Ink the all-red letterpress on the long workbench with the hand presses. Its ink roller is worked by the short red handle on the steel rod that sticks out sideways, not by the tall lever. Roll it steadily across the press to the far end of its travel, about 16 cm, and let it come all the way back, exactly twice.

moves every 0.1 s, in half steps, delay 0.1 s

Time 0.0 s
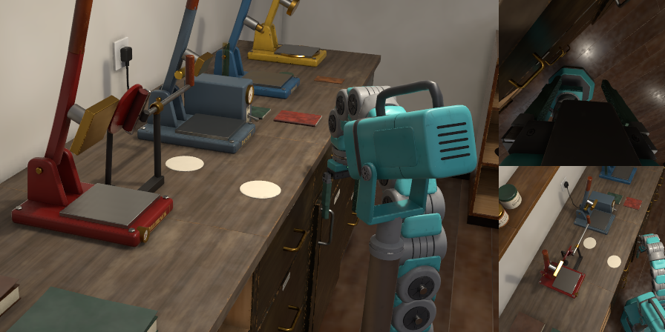C522 R567693635500600500589500545080e581620577

hold
R503488500504498504500
R508470500510494513500
R511450497517490520500
R511434497521488524500
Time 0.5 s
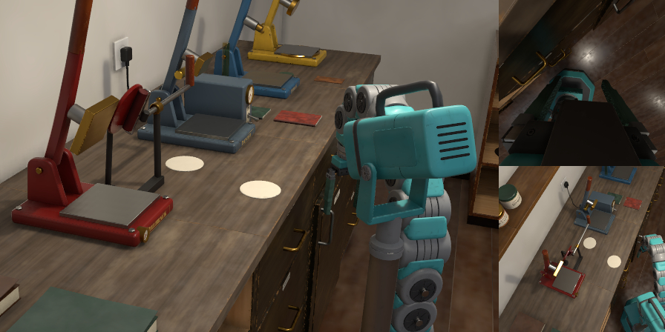C522 R568688635494600505588503548080e585619575

R506424500524486527500
R499424501524486527500
R490426501524486527500
R483422503524486527500
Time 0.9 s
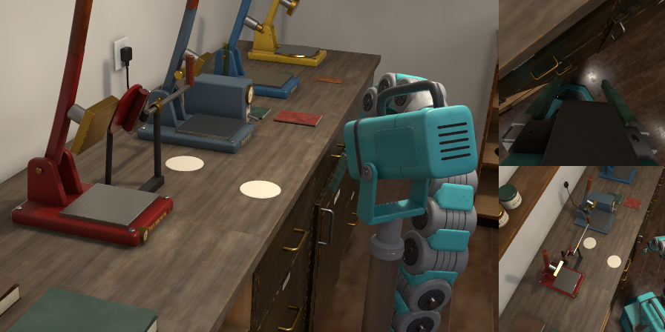C522 R569672635473594520581511558080e600618565

R476420504524486527500
R469422506524486527500
R462424507524486527500
R453426510523488528500
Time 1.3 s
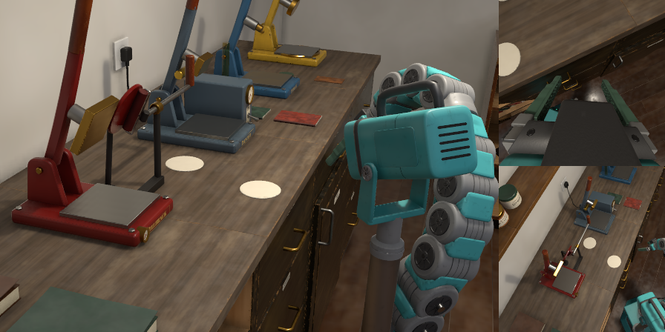C522 R563655636452582532571515568080e611618559

R446428511523486528500
R441430511525486528500
R435432511525486528500
R429434511525486528500
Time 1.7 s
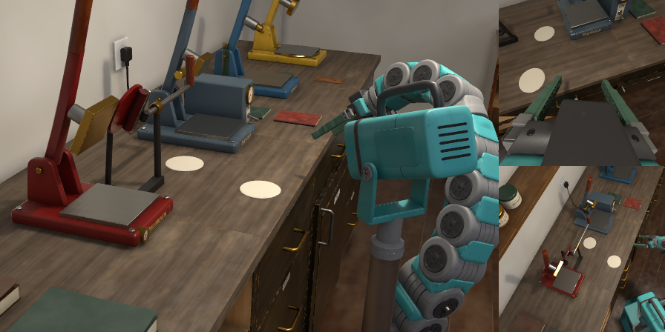C522 R551639638433563539561516578080e616620559

R424434514524486530500
R421438514524486530500
R417440515525486528500
R412440517525486528500
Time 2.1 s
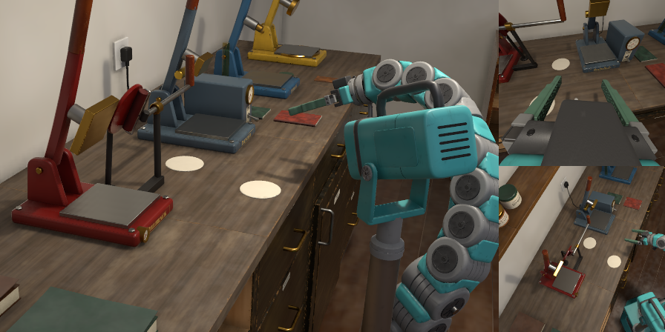C522 R534625640418541540549513587080e618622563

R407444520524488530500
R400448521524488530500
R395456522524488527500
R392462525523488526500
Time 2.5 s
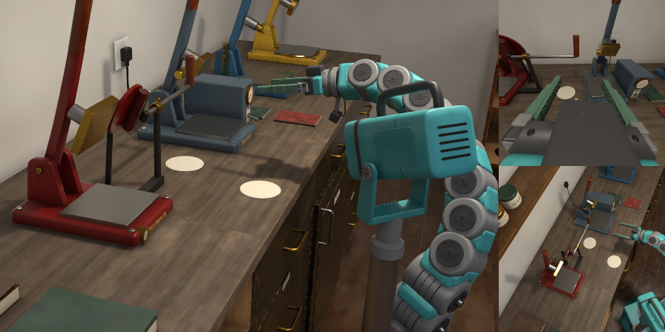C522 R513612645408517536538506593080e614624574

R405474524517492523500
R425486521513496516500
R453494513
R479498504501498504500
